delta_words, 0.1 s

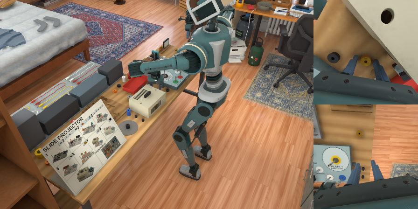R 258 1049 2049, 0 100 0, 28 0 96, 31. L -17 1186 1486, 0 100 0, -100 0 2, 46. Base. Camera 1201, -1 67 75, 100 1 0

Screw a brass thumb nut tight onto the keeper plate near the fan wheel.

R right 0 L right 0 cw 1 close 40 B500500500
